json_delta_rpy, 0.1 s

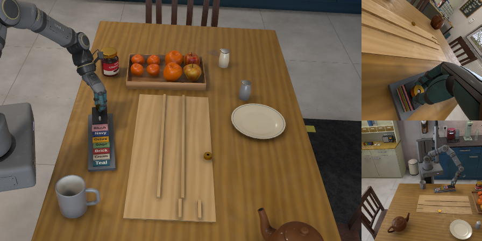R 390 263 72, 0 0 -100, 36 -93 0, 18, tips 7 27 106, 19 56 108, 3 59 110. Base. Camera 292 -963 1027, 23 73 -64, 96 -26 5

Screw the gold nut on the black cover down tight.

{"arm": {"grip": 0.04}}
